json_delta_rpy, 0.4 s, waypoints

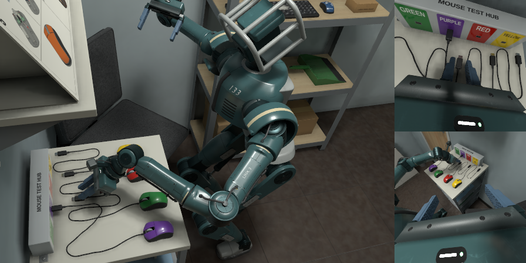R 340 -178 338, 53 63 -57, 79 -61 6, 110. L 650 216 44, 72 -5 -69, -6 -100 1, 25. Base. Camera 608 942 1051, -27 -64 -72, -95 29 10

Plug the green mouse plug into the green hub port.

{"right": {"position": {"x": -0.1, "y": -0.1, "z": -0.1}}, "left": {"position": {"x": 9.0, "y": -2.3, "z": -25.5}, "rotation": {"roll": 0.0, "pitch": 0.0, "yaw": -0.4}}, "base": {"forward": -0.1, "left": 0.0, "turn_left": 0.0}}
